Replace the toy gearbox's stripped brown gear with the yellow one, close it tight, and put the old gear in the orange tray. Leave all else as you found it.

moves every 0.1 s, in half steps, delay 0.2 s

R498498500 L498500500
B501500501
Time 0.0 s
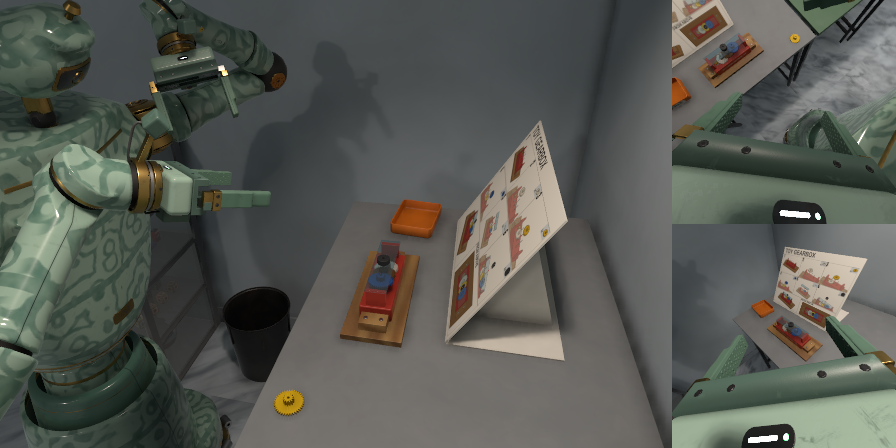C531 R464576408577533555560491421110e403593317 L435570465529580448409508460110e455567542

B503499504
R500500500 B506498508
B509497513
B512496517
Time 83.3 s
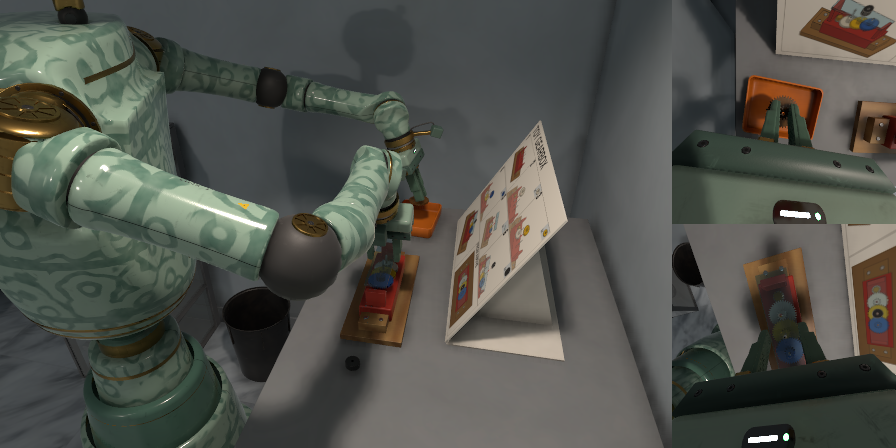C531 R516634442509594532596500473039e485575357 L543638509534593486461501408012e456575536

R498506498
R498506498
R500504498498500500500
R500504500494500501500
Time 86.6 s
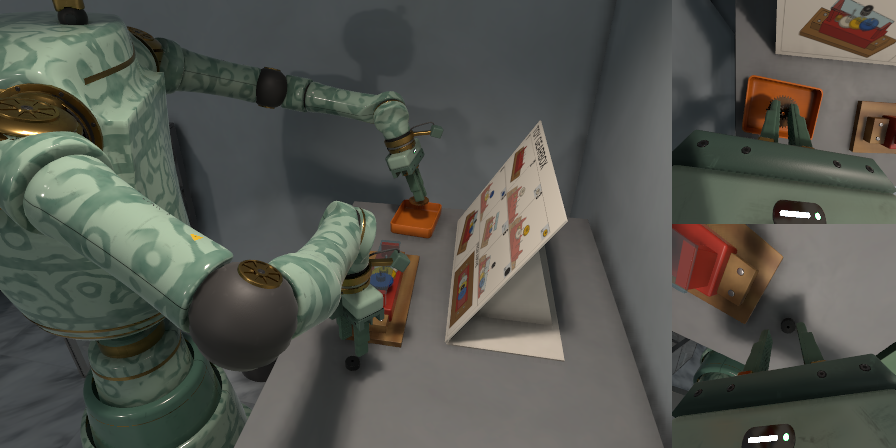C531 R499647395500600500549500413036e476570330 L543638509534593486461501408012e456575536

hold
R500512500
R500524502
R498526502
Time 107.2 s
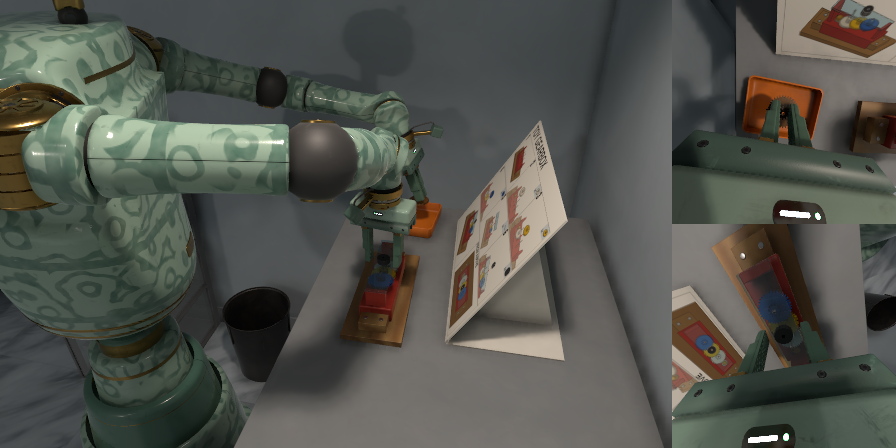C531 R515635441500600500403500524046e491556377 L543638509534593486461501408012e456575536

R500498500502392500500e499514494
R498498500502392500500
R498498500500390500500
R498500500500390500500
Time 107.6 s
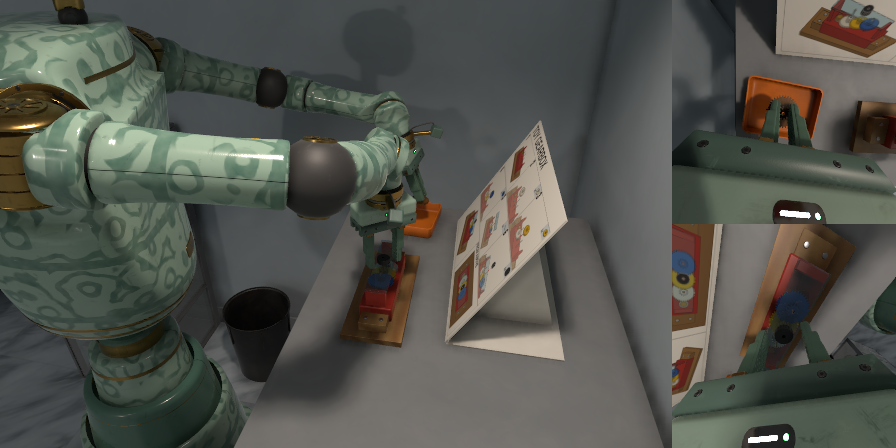C531 R515635441500600501417500444046e491560376 L543638509534593486461501408012e456575536

R500500500500392500500
R500500498500392500500
R500498500500390500500e498510498
R498500500500390500500
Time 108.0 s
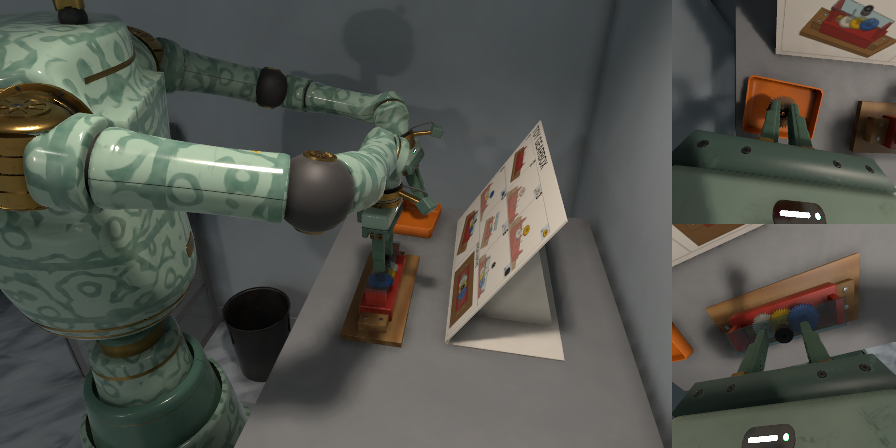C531 R515635441500600500496500400046e490564375 L543638509534593486461501408012e456575536

R498498500502392500500
R500500500502392500500
R500500500500390500500
R498498500500396500500
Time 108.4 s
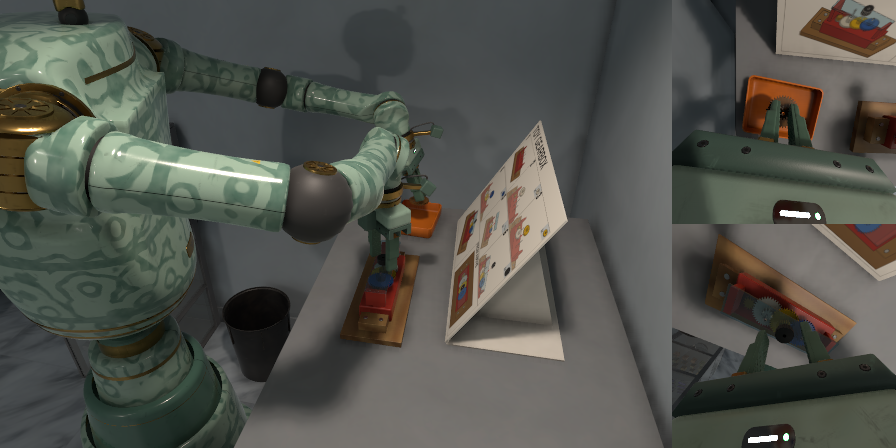C531 R516635441500600500564500423046e489567375 L543638509534593486461501408012e456575536

R498498500500418500500
R500500500500446500460
R500500500500480500460
R498500500502510500460
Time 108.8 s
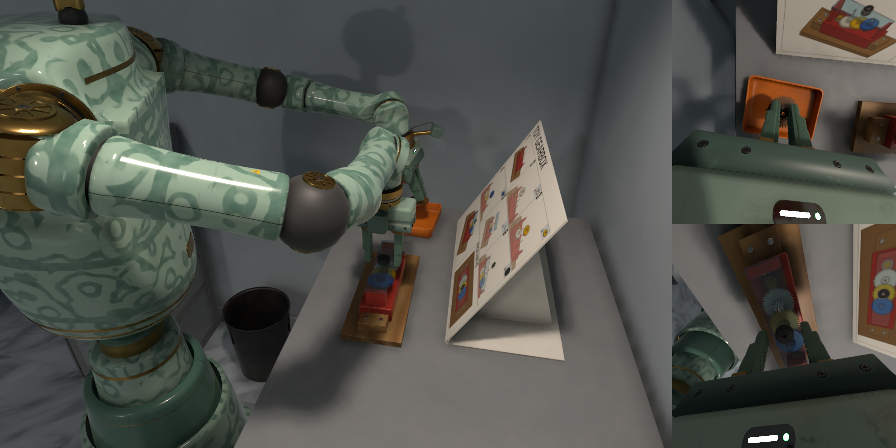C531 R516635441500600500597500475046e488570375 L543638509534593486461501408012e456575536

R498498500502540500477e504488497
R498498500500566500500
R498498500500588500500
R498498498500602500500
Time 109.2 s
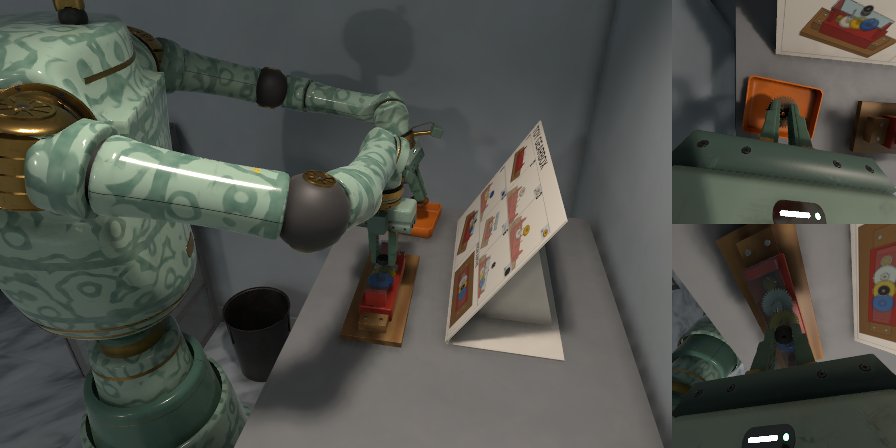C531 R516635441500600500587500450023e489568375 L543638509534593486461501408012e456575536

R498498498500608500500
R498498500500610500500
R498500500500610500500
R498500500498608500500e505480505
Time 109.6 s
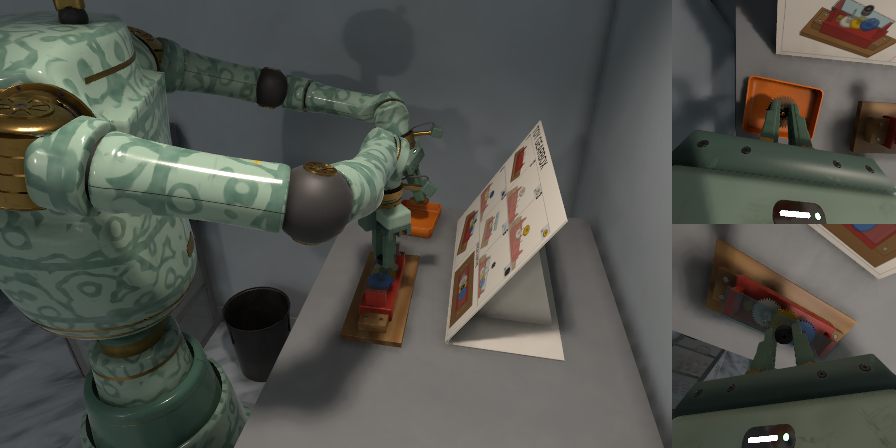C531 R516635441500600500514500401023e490566375 L543638509534593486461501408012e456575536

R496500501498608500500
R496500501498610500500
R496500501500610500500
R498500500500608500500
